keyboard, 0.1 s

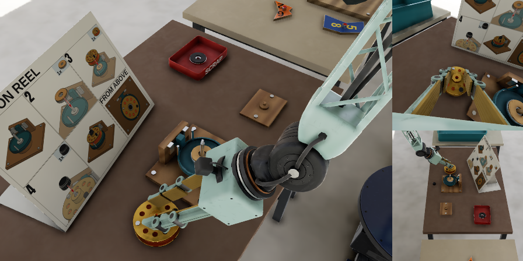R -73 693 371, -70 71 10, 14 0 99, 41. Camera 760, 1 76 65, 100 -1 0

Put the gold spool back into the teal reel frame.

> f2
